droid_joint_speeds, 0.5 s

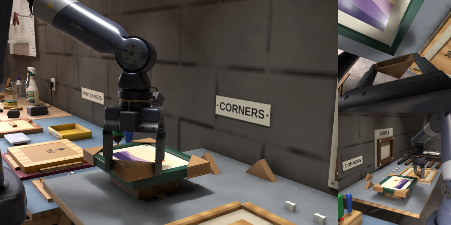R joints 48 27 91 -8 62 93, 319 -333 1078, -10 -8 -99, 68 -73 -1, 94. Torso joints 592. Base. Camera -21 -954 1323, 56 81 -19, 82 -57 0

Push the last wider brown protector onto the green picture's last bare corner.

[0.06, 0.11, 0.06, -0.01, -0.18, -0.09, 0.17, 0.000, 0.000, 0.000, 0.000]
